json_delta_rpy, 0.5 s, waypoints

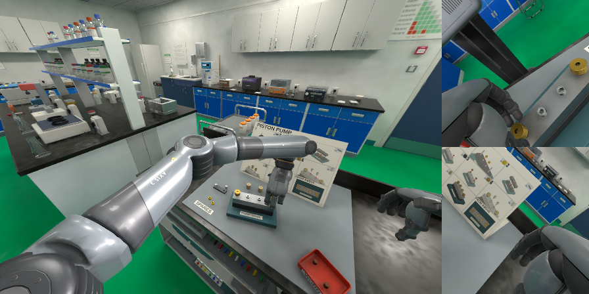R 515 -282 225, 0 0 -100, 100 0 0, 57, tips 17 10 124, 27 83 125, 6 84 125, -16 84 121. L 567 10 111, 11 -4 -99, 99 -6 11, 27, tips 16 -25 124, 25 -69 125, 6 -69 125, -13 -40 66. Base. Camera 133 35 584, 78 34 -52, 40 -92 0

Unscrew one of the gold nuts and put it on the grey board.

{"right": {"position": {"x": -0.1, "y": 0.3, "z": 0.2}, "thumb": {"thumb_x": 0.1, "thumb_y": -0.3, "thumb_z": 0.0}, "index": {"index_x": 0.1, "index_y": 0.2, "index_z": 0.0}, "middle": {"middle_x": 0.0, "middle_y": -0.4, "middle_z": 0.1}, "ring": {"ring_x": -0.1, "ring_y": -0.4, "ring_z": 0.0}}, "left": {"position": {"x": 2.6, "y": 2.6, "z": -3.1}, "rotation": {"roll": 1.7, "pitch": -0.9, "yaw": -42.3}, "grip": 0.16, "thumb": {"thumb_x": 0.2, "thumb_y": -3.0, "thumb_z": -0.7}, "index": {"index_x": -0.5, "index_y": 10.2, "index_z": 0.1}, "middle": {"middle_x": 0.0, "middle_y": 7.2, "middle_z": 0.1}, "ring": {"ring_x": -0.3, "ring_y": -0.7, "ring_z": -0.6}}, "base": {"forward": 0.1, "left": 0.0, "turn_left": 0.0}}
